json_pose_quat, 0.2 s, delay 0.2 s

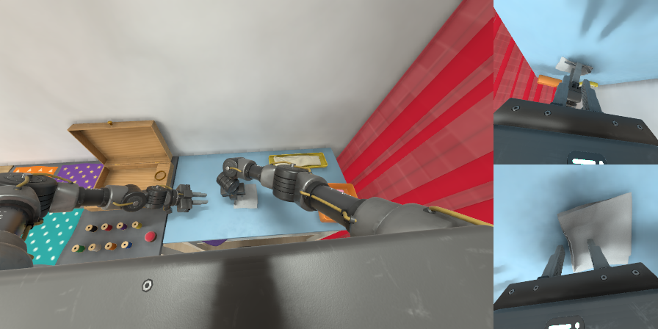R 458 18 23, 10 -13 -99, -3 -99 13, 44. L 420 167 105, 15 -76 -63, 98 19 0, 24. Base. Head -5 57. Camera 120 -6 838, 54 -5 -84, -9 -100 0
{"right": {"position": [0.458, 0.018, 0.023], "rotation": [0.064, 0.997, -0.010, 0.052], "gripper": 0.044}, "left": {"position": [0.420, 0.167, 0.105], "rotation": [0.333, 0.574, 0.696, -0.275], "gripper": 0.024}, "base": [0.000, 0.000, 0.000], "head": [-0.086, 0.995]}

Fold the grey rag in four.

{"right": {"position": [0.458, 0.017, 0.022], "rotation": [0.053, 0.997, -0.007, 0.052]}, "head": [-0.083, 0.996]}
